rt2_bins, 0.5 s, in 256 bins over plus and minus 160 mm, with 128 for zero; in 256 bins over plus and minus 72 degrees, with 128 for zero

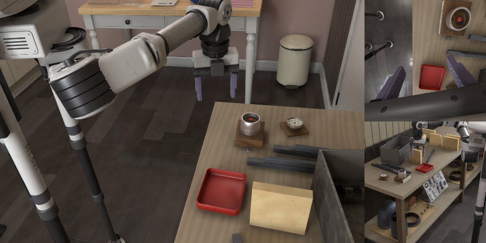R 630 -25 1006, 0 0 -100, 100 10 0, 78. Base. Camera 609 -795 1489, -8 80 -59, 100 5 -7

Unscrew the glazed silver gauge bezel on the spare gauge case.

0 177 157 89 129 127 24 74 128 128 128
